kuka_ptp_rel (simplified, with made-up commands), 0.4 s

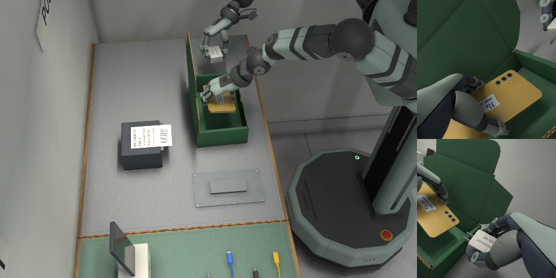R joints 138 35 6 107 -20 -2 -23, 559 -180 911, 6 55 -83, 97 15 17, 35, tips 14 14 105, 17 62 106, 4 61 106, -11 61 102. L joints 131 -4 39 94 31 1 11, 568 -16 890, 1 -14 -99, -100 2 -1, 71, tips 13 2 105, 17 -84 105, 3 -79 105, -11 -78 102. Torso joints 641. Base. Camera 717 939 1935, -8 -61 -79, -99 12 1

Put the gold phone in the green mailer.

R: PTP_REL {A1 0.03, A2 -0.05, A3 0.03, A4 0.05, A5 0.04, A6 0.05, A7 0.03}
R: GRIP(20.2)
L: PTP_REL {A1 -6.81, A2 -3.55, A3 -1.79, A4 -3.55, A5 -0.66, A6 4.07, A7 1.24}
L: GRIP(55.9)
